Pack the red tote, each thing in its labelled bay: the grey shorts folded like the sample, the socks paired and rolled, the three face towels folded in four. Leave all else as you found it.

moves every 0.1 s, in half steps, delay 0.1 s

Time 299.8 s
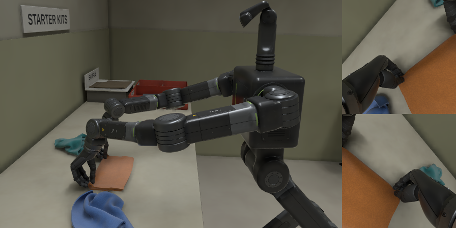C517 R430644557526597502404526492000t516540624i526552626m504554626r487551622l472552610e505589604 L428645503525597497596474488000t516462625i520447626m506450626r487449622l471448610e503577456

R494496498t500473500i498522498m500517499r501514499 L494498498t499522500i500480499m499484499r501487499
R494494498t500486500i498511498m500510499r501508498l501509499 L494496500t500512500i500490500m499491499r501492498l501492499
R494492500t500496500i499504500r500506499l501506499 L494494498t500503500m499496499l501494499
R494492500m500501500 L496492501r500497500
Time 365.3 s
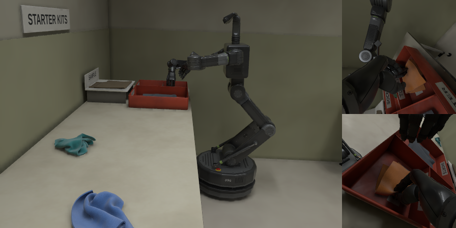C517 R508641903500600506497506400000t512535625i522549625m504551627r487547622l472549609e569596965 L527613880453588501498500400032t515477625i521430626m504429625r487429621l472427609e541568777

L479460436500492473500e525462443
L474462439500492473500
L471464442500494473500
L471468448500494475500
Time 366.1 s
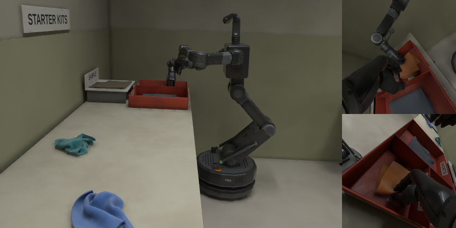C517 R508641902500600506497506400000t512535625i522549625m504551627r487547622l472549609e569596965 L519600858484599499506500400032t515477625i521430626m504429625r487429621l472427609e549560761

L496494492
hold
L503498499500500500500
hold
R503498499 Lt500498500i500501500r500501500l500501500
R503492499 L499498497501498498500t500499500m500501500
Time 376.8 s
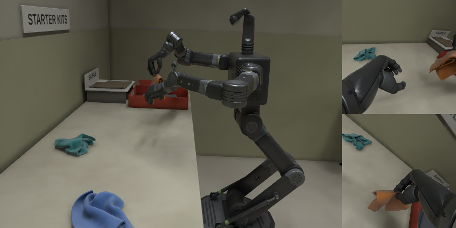C517 R478575682500600500400500504000t508536624i521547625m504552628r487547622l472549609e524557755 L483595624502571571600500497030t515476625i521431625m504430625r488430621l472428609e562565536

B503552502
B504549502
B503546502
B503543502
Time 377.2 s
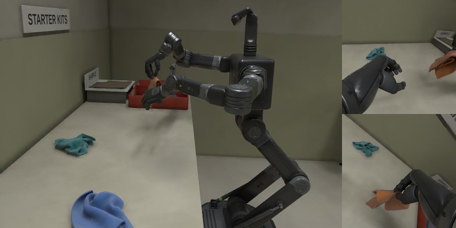C517 R476575661500600500400500503000t509536624i521547625m504552628r487547622l472549609e522557733 L481595602502571570600500498030t515476625i521431625m504430625r488430621l472428609e561565514

B502539501
B502536501
B502532501
B502528501
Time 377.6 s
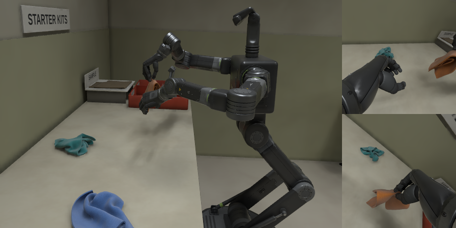C517 R474575644500600500400500503000t509536624i521547625m504552628r487547622l472549609e520557716 L480595586501571570600500498030t515476625i521431625m504430625r488430621l472428609e560565498

B502524501
B501519501
B501516500
B501511500
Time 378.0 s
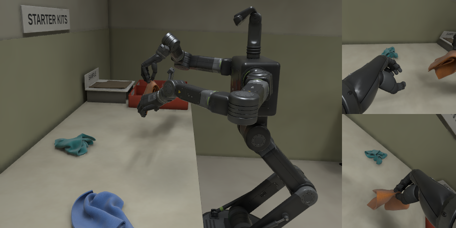C517 R473575635500600500400500503000t509536624i521547625m504552628r487547622l472549609e519557706 L479595576501571570600500498030t515476625i521431625m504430625r488430621l472428609e559565487

B501507500
hold
hold
hold
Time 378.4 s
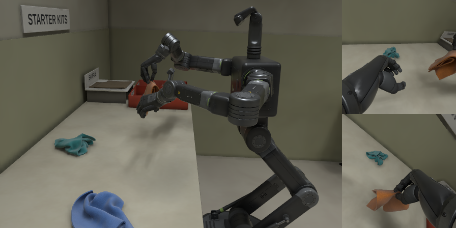C517 R473575632500600500400500503000t509536624i521547625m504552628r487547622l472549609e519557702 L479595574501571570600500498030t515476625i521431625m504430625r488430621l472428609e559565484

hold
hold
hold
hold
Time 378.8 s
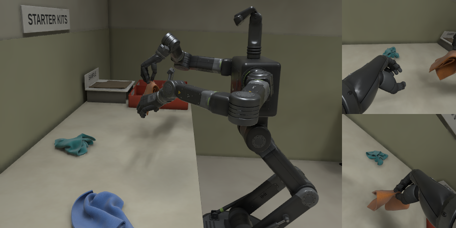C517 R473575632500600500400500503000t509536624i521547625m504552628r487547622l472549609e519557702 L479595574501571570600500498030t515476625i521431625m504430625r488430621l472428609e559565484

hold
hold
hold
hold
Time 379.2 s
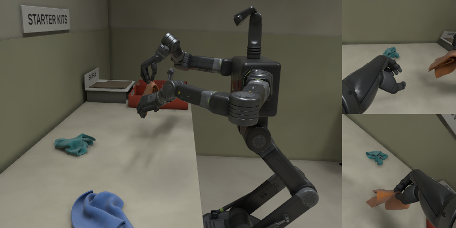C517 R473575632500600500400500503000t509536624i521547625m504552628r487547622l472549609e519557702 L479595574501571570600500498030t515476625i521431625m504430625r488430621l472428609e559565484

hold
hold
hold
hold
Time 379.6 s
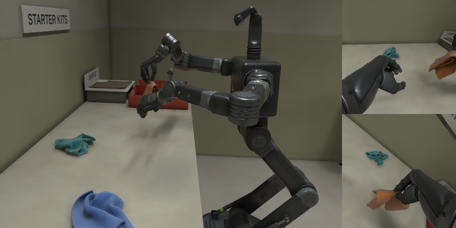C517 R473575632500600500400500503000t509536624i521547625m504552628r487547622l472549609e519557702 L479595574501571570600500498030t515476625i521431625m504430625r488430621l472428609e559565484

hold
hold
hold
hold
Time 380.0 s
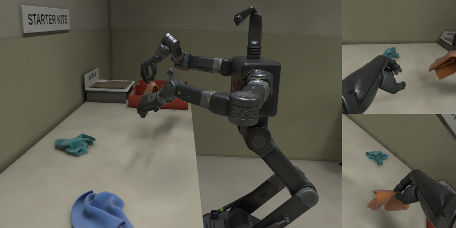C517 R473575632500600500400500503000t509536624i521547625m504552628r487547622l472549609e519557702 L479595574501571570600500498030t515476625i521431625m504430625r488430621l472428609e559565484

hold
hold
hold
hold
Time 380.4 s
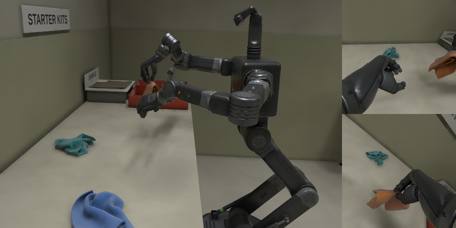C517 R473575632500600500400500503000t509536624i521547625m504552628r487547622l472549609e519557702 L479595574501571570600500498030t515476625i521431625m504430625r488430621l472428609e559565484

hold
hold
hold
hold
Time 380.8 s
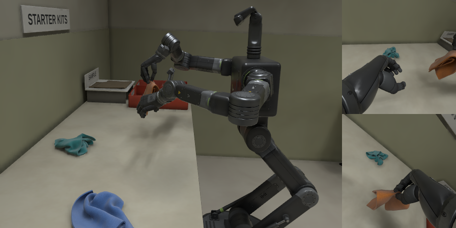C517 R473575632500600500400500503000t509536624i521547625m504552628r487547622l472549609e519557702 L479595574501571570600500498030t515476625i521431625m504430625r488430621l472428609e559565484

hold
R503498503500502500500 L502498507t500499500i500501500m500501500r500501500l500501500
R503498503500504500500e503486505 L503498511502498501500
R501498503500508500500e501480498 L505498516504496501500
R501496503500510500500e502476501 L504498520506494502500
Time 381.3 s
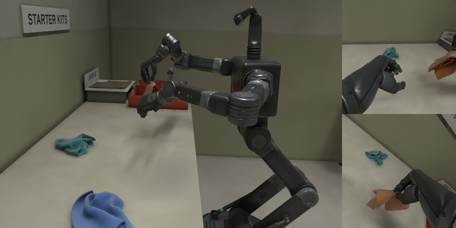C517 R473575632500600500400500504000t509536624i521547625m504552628r487547622l472549609e519556702 L479595575501571571600500498029t515475625i521432625m504431625r488431621l472429609e559565484

R502496501500514500500e501478498 L505500525506492500500
R504498501500516500500 L505502529508490501500
R501498503500518500500e499480491 L506500533508490501500
R501498503500518500500e500480494 L505498537510490503500
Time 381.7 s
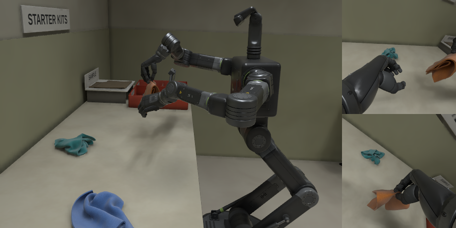C517 R473575632500600500401500513000t508536624i521547624m504552628r487547622l472549609e519552702 L479595580496567574600501504029t515475625i521432625m504431625r488431621l472429609e557566485

R501496503499520502500e501472492 L504498539510490503500
R503498503500520500500 L505502537510488501500
R504498501500520500500e498480487 L507500538508488501500
R502498501500520500500e499480489 L505500537510488501500
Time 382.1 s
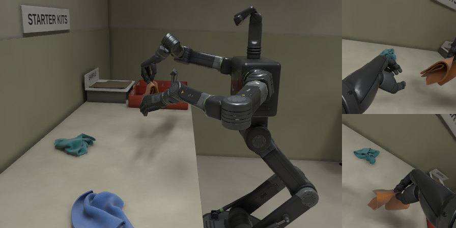C517 R473575633500600500403500526000t508536624i521547624m504552628r487547622l472549609e519548700 L480595587490562578599501511029t515475625i521432625m504431625r488431621l472429609e554569487

R502498501500520500500e500476487 L505500537510490503500
R501496503500520500500e500476487 L505502535510490501500
R501496503500518500500 L507500538510490501500
R501498503500518500500e500480487 L507500538510488501500
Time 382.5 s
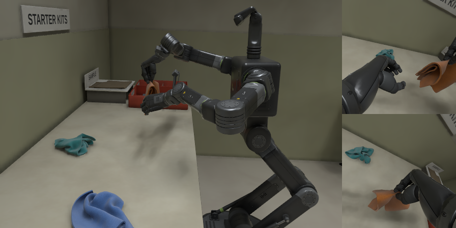C517 R473575632500600500407500537000t508536624i521546624m504552628r487547622l472549609e518544697 L480596593485558580598501517029t515475625i521432625m504431625r488431621l472429609e550574490

R504498501500520500500e501478485 L507500538508488502500
R503496503500520500500e502476488 L507502538508490502500
R503498503500518500500e501480485 L505502535508490501500
R501496503500518500500 L504500533510490501500
